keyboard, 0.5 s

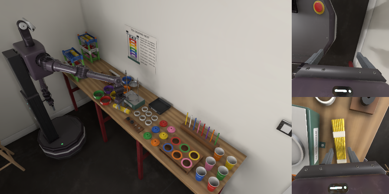R -233 1283 1328, 0 100 0, -52 0 -85, 46. L -1157 1708 1758, 0 100 0, -70 0 71, 110. Base. Camera 2101, 0 66 75, 100 0 0

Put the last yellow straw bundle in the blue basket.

R> f8 x12
